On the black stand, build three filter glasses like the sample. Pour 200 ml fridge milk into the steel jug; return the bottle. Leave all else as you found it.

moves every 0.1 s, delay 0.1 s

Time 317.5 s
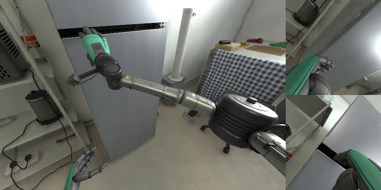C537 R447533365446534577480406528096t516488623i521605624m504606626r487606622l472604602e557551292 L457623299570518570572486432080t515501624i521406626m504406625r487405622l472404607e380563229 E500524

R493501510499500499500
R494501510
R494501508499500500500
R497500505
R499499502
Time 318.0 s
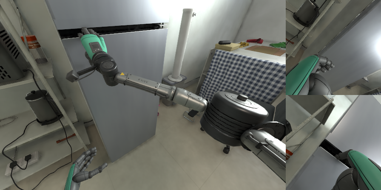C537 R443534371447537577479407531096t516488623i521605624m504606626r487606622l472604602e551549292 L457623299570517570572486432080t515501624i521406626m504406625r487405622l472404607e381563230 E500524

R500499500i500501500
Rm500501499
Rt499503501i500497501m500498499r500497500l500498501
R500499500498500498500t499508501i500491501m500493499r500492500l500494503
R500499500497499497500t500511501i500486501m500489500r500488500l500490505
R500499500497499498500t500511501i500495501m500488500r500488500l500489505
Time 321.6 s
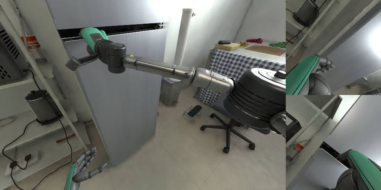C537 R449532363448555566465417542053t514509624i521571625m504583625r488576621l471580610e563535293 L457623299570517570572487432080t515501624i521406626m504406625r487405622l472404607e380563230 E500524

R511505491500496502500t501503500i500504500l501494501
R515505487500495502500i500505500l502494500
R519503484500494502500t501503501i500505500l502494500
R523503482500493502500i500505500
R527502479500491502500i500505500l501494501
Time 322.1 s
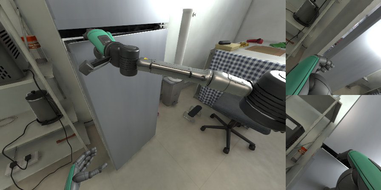C537 R457533357442554561462416538054t515511624i521578625m504582625r488582622l472582610e576537291 L457623299570517570572486432080t515501624i521406626m504406625r487405622l472404607e380563230 E500524

R532501476501490502500t501502500l501494501e541506487
R536500475501489503500t501502500l501494501e545506482
R539500476501489503500i500501500
R540499477500489502500l502495500
R540499478500489501500
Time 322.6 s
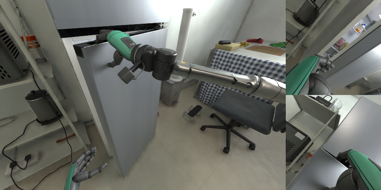C537 R472532345431552551457415530057t515510625i521582625m504582625r488582622l472582610e594538284 L457623299570517570572486432080t515501624i521406626m504406625r487405622l472404607e380563230 E500524

R541498480499489499500t501504500l502496500
R541498482498489497500l501497500
R541497483497491496500l501498500
R542497484497494495500t500503499
R542497485497495494500l501499500
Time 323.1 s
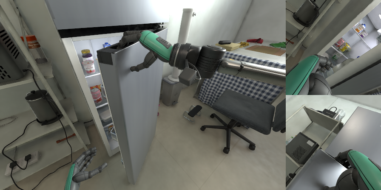C537 R496531334425557534448418523054t516513625i521582625m504582625r488582622l473581609e616528265 L457623299570517570572486432080t515501624i521406626m504406625r487405622l472404607e380563230 E500524

R543498487497496494500t499499500l501500500
R543498489497496493500t499497500l500501500e516488469
R543498491497495493500l500501500e513492472
R544498494497495493500l500501500e511495475
R544497495497495493500l500501500e509499479
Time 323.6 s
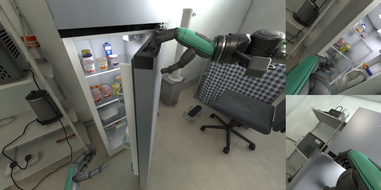C537 R519530327430567525437425522056t515512624i521582625m504582625r488582622l474583609e624521249 L457623299570517570572486432080t515501624i521406626m504406625r487405622l472404607e380563230 E500524

R544497497497496493500
R544497499498496493500l499501500
R544497501498495493500
R544497502498495493500
R545497504498496493500r499498499
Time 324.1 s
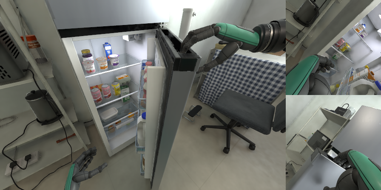C537 R543529326437576517426435519056t515511624i521582625m504582625r488584622l473585609e627522242 L457623299570517570572486432080t515501624i521406626m504406625r487405622l472404607e381563230 E500524

R544497505498496494500
R542498507499495495500r499498499
R540499508499495496500
R536499509499496497500e495493508
R530499508500497499500r500500501e495492508
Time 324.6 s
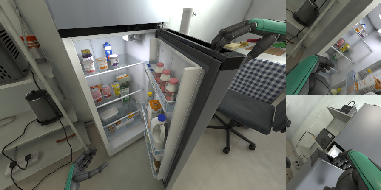C537 R566529329443582510420442514056t515511624i521582625m504582625r487582621l473585609e626521245 L457623299570517570572486432080t515501624i521406626m504406625r487405622l472404607e380563230 E500524

R522499506500498499500e496496507
R514500504e497498507
R507501503500499500500
R501500501
Ri500502500
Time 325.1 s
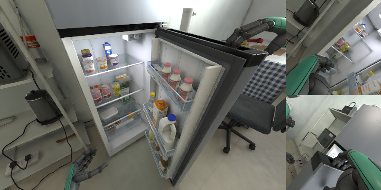C537 R575528332443582508419443512055t515511624i521581625m504582625r487582622l473585609e624519247 L457623299570518570572486432080t515501624i521406626m504406625r487405622l472404607e380563229 E500524

hold
Ri500503501
hold
Ri500501500 L502500501
L508501506500502500500
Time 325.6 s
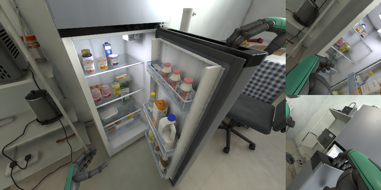C537 R575528332443582508419443512057t515511624i521583626m504582625r487582622l473585609e624519247 L457623299570518570572486432080t515501624i521406626m504406625r487405622l472404607e380563230 E500524

Ri500499500 L516503513500505500500
Ri500499500 L527505522500508500500
L535506528500509500500
L538506530500510500500
L539506531500511501500
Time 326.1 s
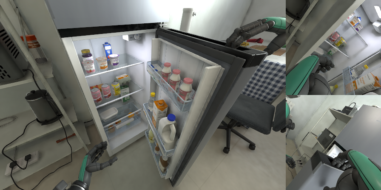C537 R574528332443582508419443512056t515511624i521582625m504582625r487582622l473585609e624519248 L468625308576517562564486425080t515501624i521406626m504406625r487405622l472404607e384569235 E500524

L540507531499511501500e520516527
L540507531499511500500e522514528
L540506531500511500500e524514527
L539507531500511501500e526513526
L539507531499510501500e528511527
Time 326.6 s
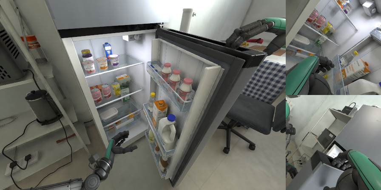C537 R574529332443582508419443512056t515511624i521582625m504582625r487582622l473585609e624519248 L493629325589517543546487412080t515501624i521406626m504406625r487405622l472404607e398580252 E500524

L536506529499509500500
L529505523500508500500
L520503516500505501500
L509502508500502501500
hold
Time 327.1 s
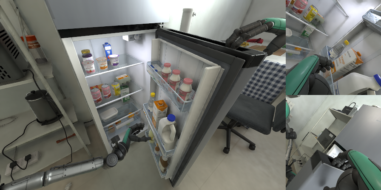C537 R574529332443582508419443512056t515511624i521582625m504582625r487582622l473585609e624519248 L508632337594517531533486407080t515501624i521406626m504406625r487405622l472404607e409584260 E500524

hold
hold
hold
L501500500
L507501503
L514503507
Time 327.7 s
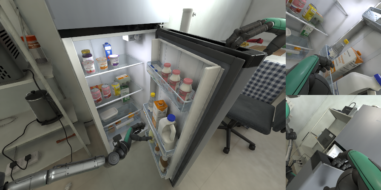C537 R574529332443582508419443512056t515511624i521582625m504582625r487582622l473585609e624520248 L509633338594517531533487407080t515501624i521406626m504406625r487405622l472404607e410584261 E500524

L521505511
L524506514499501500500
L524505513
L521504510e522503510
L519503507e520502509
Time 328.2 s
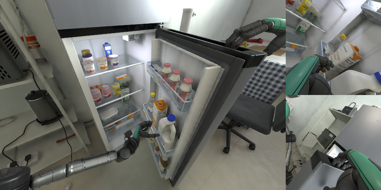C537 R574529332443582508419443512056t515511624i521582625m504582625r487582622l473585609e624519248 L521636344594517529532486406080t515501624i521406626m504406625r487405622l472404607e422587266 E500524

L518503506e518503507
L517503505e518503505
L517503506
L517502506
L518503505
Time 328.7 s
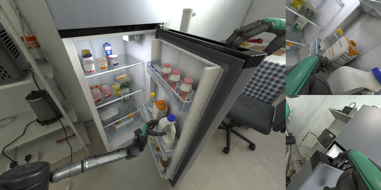C537 R574529332443582508419443512056t515511624i521582625m504582625r487582622l473585609e624520248 L530637347594517529532486406080t515501624i521406626m504406625r487405622l472404607e432589269 E500524

L517503505
L517502505
L516502505
L514502505
L508501503
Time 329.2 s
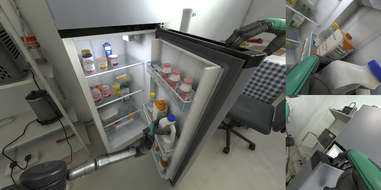C537 R574529332443582508419443512056t515511624i521582625m504582625r487582622l473585609e624520248 L539639350594517530532486406080t515501624i521406626m504406625r487405622l472404607e442590270 E500524

hold
hold
Ri501502500 Lt500499501
Lt500498501i500502500m500503500r500502500
Li500508500m500508500r500508500
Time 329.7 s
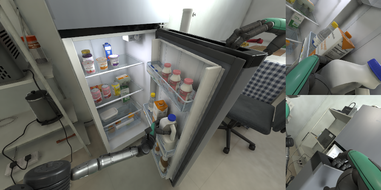C537 R575529332443582508419442512055t515511624i521581625m504582625r487582622l473585609e624520248 L540639350594517530532486406080t515501625i521406626m504406625r487405622l472404607e443590270 E500524

Lt500501500i500511500m500512500r500511500
Ri501502500 Li500511500m500512500r500511500
Li500511500m500504500r500499500
Ri500502500 Lt500499500i500499500m500500499r500499500
Ri500502500 Lt501482501i500504499m500503499r500501500
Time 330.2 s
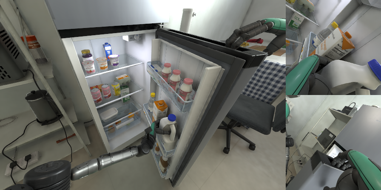C537 R575529332443582508419442512056t515511624i521582625m504582625r487582622l473585609e624520248 L540639351594517530532486406072t514503624i521418626m504415626r487411622l472404607e443590270 E500524

Lt502467499i500512498m500508498r500503500l500501501
Lt503459496i500520497m500512498r500505500l500502501
Ri500502500 Lt503465496i499521497m500514498r500507500
Lt503463494i499524496m500516497l500503501
Ll500502501
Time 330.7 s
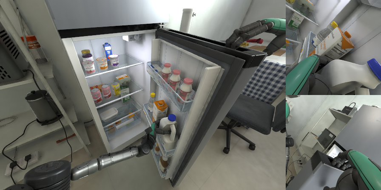C537 R574529332443582508419443512056t515511624i521583625m504582625r487582622l473585609e624520248 L540639350594518530532487406063t514495625i521418625m504415625r487411622l472406607e443590270 E500524

hold
L500499500r501507499l500505502
L500495500i500522496l500501500
L500491500
Ri500500501 L501485500m501514498r500507500l501502501
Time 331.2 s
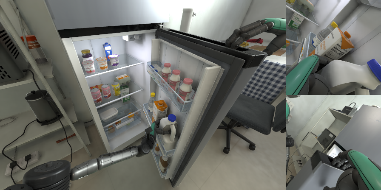C537 R574529332443582508419443512057t515511624i521584625m504582625r487582622l473585609e624519247 L540638350594518530532487406063t513496624i521419625m503416625r487413622l472406608e442590269 E500524

Ri500499500 L501478500e490492507
L501472500t507461495i499520497l501502501
L500468499t509461495l500501500
L499465500
L499466499
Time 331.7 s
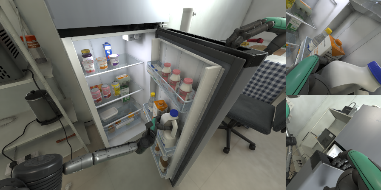C537 R574529332443582508419443512056t515511624i521583625m504582625r487582622l473585609e624519247 L540627350594518530532487406063t512496624i520419625m504416626r487413622l472406607e438586272 E500524

L500467499t508461494l500502501
L499469498
L489475496
L477483492e474489499
L466490489e467491493
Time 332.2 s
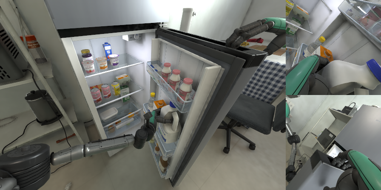C537 R574529332443582508419442512056t515511624i521583625m504582625r487582622l473585609e624519247 L535613349594518530533487406063t513496624i520419625m504416626r487413622l471407608e427579275 E500524

L461495487e464493488
L459498486t509461494i500521496l501500500e463494485
L459497486e464493483
L460497485500500499500e466493481
L460499483500499499500e469493478
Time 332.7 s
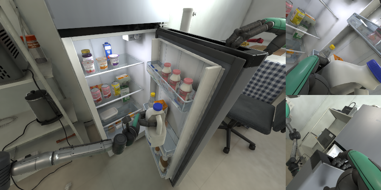C537 R574529332443582508419442512056t515511624i521583625m504582625r487582622l473585609e624519247 L514612342594518530533487406063t513496624i520419625m504416626r487413622l472406608e408576266 E500524

L462501478499496499500e472495477
L465502475499493499500e475496476
L467505472499491500500e478497476
L467505473499491500500e481496475
L468505472499492499500t511461494m500513497l499500500e482494476
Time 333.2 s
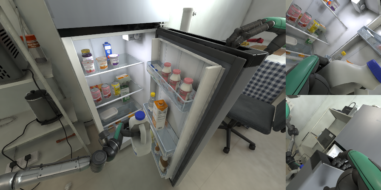C537 R574528332443582508419443512056t515511624i521583625m504582625r487582622l473585609e624519247 L497614331590518541543487411063t513496624i520419625m504416626r487413622l472406608e397574255 E500524

L468505472499492499500
L468506471499491499500
L467505472499491499500
L467505472499491499500
L468505472499491499500
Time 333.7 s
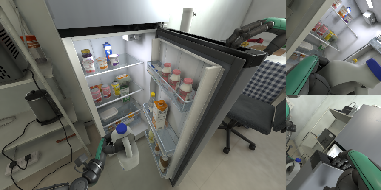C537 R574529332443582508419443512056t515511624i521583625m504582625r487582622l473585609e624519247 L477618315581517556558486420063t514496624i520419625m503417626r487413622l471407608e386570240 E500524

L468506471499491499500
L468505472500491500500
L471505474499492500500
L475504478499493499500
L481503483499495499500
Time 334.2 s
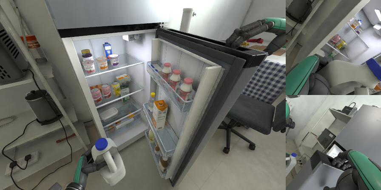C537 R574529332443582508419443512056t515511624i521583625m504582625r487582622l473585609e625519247 L461622302572518567570487429063t514496624i520419625m503416626r487413622l471407608e381564231 E500524

L487501488500496499500
L494499493
hold
hold
L500497499498500499500
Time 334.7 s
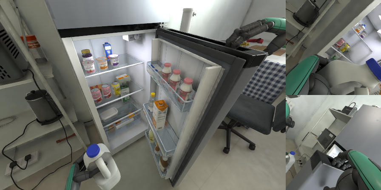C537 R574529332443582508419443512056t515511624i521583625m504582625r487582622l473585609e625519247 L458623299569517570572487432063t514496624i520419625m503416626r487413622l471407608e381563229 E500524

hold
Lt508461494l501499500
R499499498 L500498500499500499500
R494499497
R488499495500501500500 L500497499i501521497r500505500l501501500
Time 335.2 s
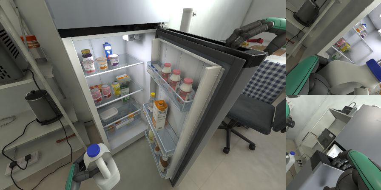C537 R573529332443582508419442512056t515511624i521581625m504582625r487582622l473585609e625520247 L457623300569517570572486432063t513496624i520419625m503416626r487413622l472406607e381563229 E500524

R480500492500502499500i500501500 Ll501506502
R473500490500503500500 L499497499499500499500
R465500489501504502500
R459500489501504504500i501502500 L500497499
R456501491502504507500
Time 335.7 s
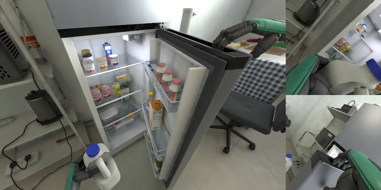C537 R558529328442581512421441516055t515511624i520580625m504582625r487582622l473585609e627522242 L457623300569517570572486432063t513496624i520419625m503416626r487413622l473409609e381563229 E500524

R456502493502504509500i501503500
R456503495502505509500
R456502496503505509500i500503501 Lt510461494l499502501
R456502498503505509500e497500508
R456503500503505509500e495498512
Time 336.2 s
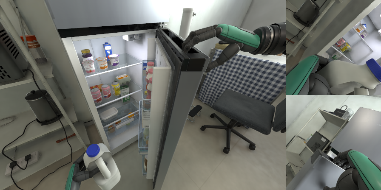C537 R534530326431570520433428520056t515511624i521583626m504582625r487582622l473585609e627524243 L458623300569517570572486432063t514496624i520418625m503416626r487413622l472409609e381563229 E500524

R455503502503505509500e493498517
R456503504503504509500 Ll501501500
R456502506504504509500i500501499
R457503508504505509500i500499499 L500498499
R457503510504505509500
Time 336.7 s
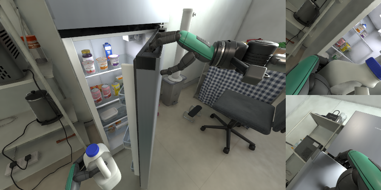C537 R509532329423557530447418520057t515511624i521584625m504582625r487582622l473585609e622527256 L458623300569517570572486432063t515496625i520419625m503417625r487414622l472409609e381563229 E500524

R457502512504505509500
R457502514504505509500i500499500 Lt507461494r501506499
R458502515505506509500
R459502517505509508500l499499500
R460502519504511507500l499498500
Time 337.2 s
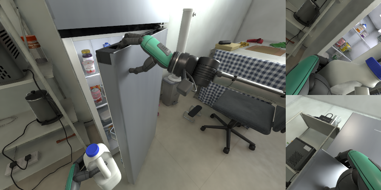C537 R486532337420543541462410519057t515511624i521583625m504582625r487582622l473587609e606551274 L458623300569517570572486432063t515496625i520419625m503417625r487414622l472409609e381563229 E500524

R461501521503512505500t500501501l499497501
R461501523502513503500l500496501 Lt506461494
R462501524501513502500l500495501
R466502523500511502500r501500499
R480502515501507501500t500503500m500499500l500497501
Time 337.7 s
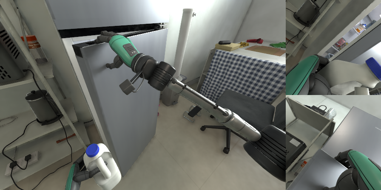C537 R468532348427539557469408524058t515510625i521584625m504582625r487583622l472587609e584568281 L458623300569517570572486432063t515496625i520419625m503417625r487414622l472409609e381563229 E500524

R494501506t500508499i500495500m500498500
R501501501t500512498i500491500m500496499r500498500
Rt500511499l500498501
Rt500507499i499494500m500499500r500499500
R499501503500501501500t500504500i499495500m500501500l500499500
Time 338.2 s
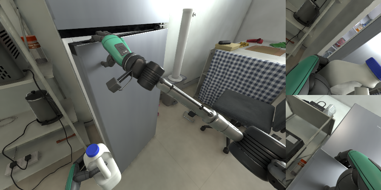C537 R464532350430539560470408525054t515513624i521584625m504579625r488584622l473588609e575571283 L458623300569517570572486432063t515496625i520419625m503417625r487414622l472409609e381563230 E500524

R489501510501504501500t500502500i499496500l500499500e481506502 Lt505461494r500506500
R480501518501507501500t500501500i500497500m500502500e466508502
R477501520501508501500t500501500e462508501
R480501519501507501500t499500500i500498500e465506499
R485501515501506501500t500499500e471505499
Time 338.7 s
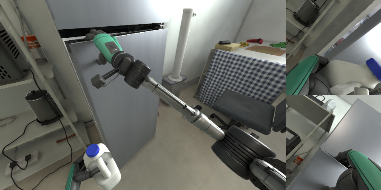C537 R455532357436539566473408528056t515513624i521585625m504581625r488584621l473588609e562572284 L458623300569517570572486432063t514496624i520419625m503417625r487414622l472408608e381563229 E500524

R489501512501505501500r499500500
R492501509501504501500
R494501508501503501500
R494501508500503501500
R494501508500503500500t500501500r501500500e491496501
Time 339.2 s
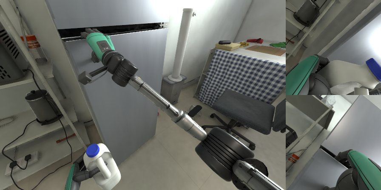C537 R450532362440538570475408529057t515512624i522585625m504581625r487585621l473589609e552573283 L458623300569517570572486432063t514496624i520419625m503417625r487414622l472408608e381563229 E500524

R494501508501503500500e493494502
R495501507e493495501
R496500506501502501500e493497501
R497500506e494497501
R497500506501502500500e495496502
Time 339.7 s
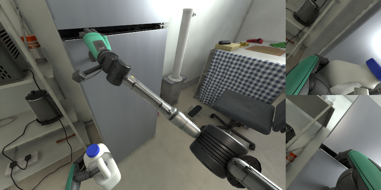C537 R447532365442538572477408530057t515512624i522585625m504581625r488586621l473589609e549570284 L458623300569517570572486432063t513496624i520419625m503417625r487414622l472408608e381563229 E500524

R497500505e496495502
R497500505501501500500t499502500e496496501
R497500505501501500500e496495501
R497500505501502500500e496495501
R498500505e496495502
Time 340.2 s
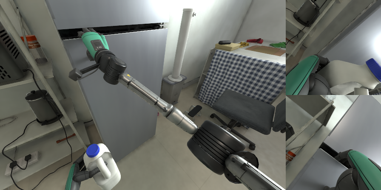C537 R445533368445538574477408531056t515513624i522586625m504582625r488586621l473589609e547567285 L458623300569517570572486432063t513496624i520419625m503417625r487414622l472408608e381563229 E500524

R498500504501501500500e497496502
R499499502501502501500r499500500e497496501 Lt508461494m502513498l500501500
R501498500t500498500i499492500m500499500r499494500l500494501e498498500
R501498499501502501500i499491500m500498500r500492500l500493501e498499500
R499499502i499490500r500492500l499493501e497497501
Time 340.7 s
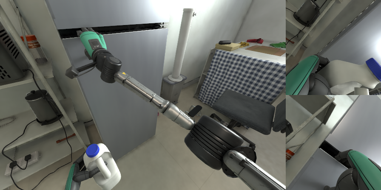C537 R443533370446539575477408532058t515513624i521587625m504583625r487587622l473588609e545564286 L458623300569517570572486432063t514496624i520419625m504417626r487414622l472408608e381563229 E500524

R499501503i499491500r500493500e498497500
R501501502501501501500i499492500r500494499l500494501e499500499
Ri500493500r500495499l500495501e499502499
Ri500493500m500501500
Rl500495501
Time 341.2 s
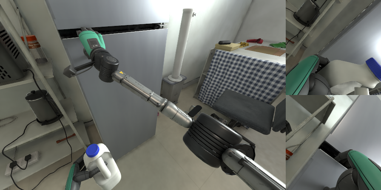C537 R443532371447538576478408531056t515511624i521582625m504581625r487582621l472585609e544562287 L458623300569517570572486432063t515496624i520419625m504417626r487414622l472409608e381563229 E500524

R501502500t500497500i500497500m500505500r501500500l500499501
R501502499500500500500t500490500i500504501m500512500r500506500l500503500
R501501498t501483500i500512501m500519500r501511501l499507499e506496503
R502501498t501481500i499519500m500524499r501515500l499510497e507494504
Rt500485498i499517498m500526496r501523499l499510496e506494503
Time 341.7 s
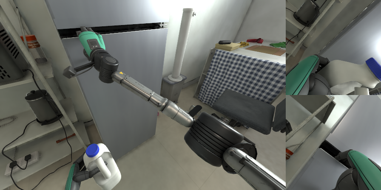C537 R443533371448539576478408532086t515495624i521595626m504596626r488593622l472593608e545561287 L458623299569517570572486432063t515496624i520419625m504417626r487414622l472409608e381563229 E500524

R502498498i499513497m500524495r500515499l501511495
Rt500498499i500505498m499521494r499507499l500508496e505494502
R502495497i501501500r499499500l500505497 Lm500512498l501500500
R503494496e505493503
R503495495e506493503
